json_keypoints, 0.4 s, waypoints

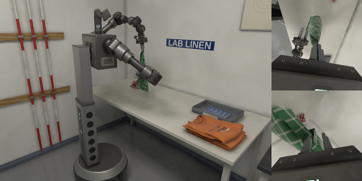R 454 -12 267, 20 95 -24, -78 30 55, 34. L 519 11 512, 11 -7 -99, 99 0 11, 2. Base. Camera -576 -1574 736, 51 80 -32, 84 -54 1
{"right": {"points": [430.8, -126.2, 296.2, 475.3, -20.2, 252.5, 433.3, -4.0, 282.4]}, "left": {"points": [506.3, 19.6, 631.0, 530.1, 11.4, 513.2, 508.2, 11.4, 510.8]}, "base": [0.0, 0.0, 0.000]}

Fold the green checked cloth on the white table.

{"right": {"points": [433.3, -118.3, 292.3, 477.9, -12.4, 248.5, 435.9, 3.9, 278.4]}, "left": {"points": [506.8, 18.7, 630.7, 529.7, 10.5, 512.7, 509.8, 10.5, 510.6]}, "base": [0.1, 0.0, -0.001]}
